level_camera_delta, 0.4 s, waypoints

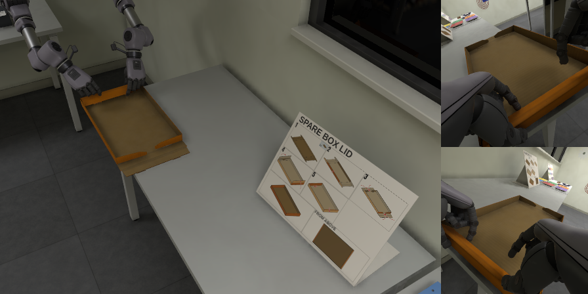R -511 980 1462, 28 94 22, 72 -5 -69, 17, tips 15 24 124, 22 68 126, 5 44 74, -11 40 66, -27 38 59. L -393 1018 1539, -31 95 -3, -38 -10 92, 17, tips 15 -24 125, 22 -68 126, 5 -43 74, -11 -40 66, -27 -38 60. Camera 1786, 0 66 75, 100 0 0

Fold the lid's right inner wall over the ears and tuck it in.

R495529507509513514501t500500500i500500500m500500500r500500500l500500500 L499504501501500500485t501496499i500503500m500500500r500501500l500500501
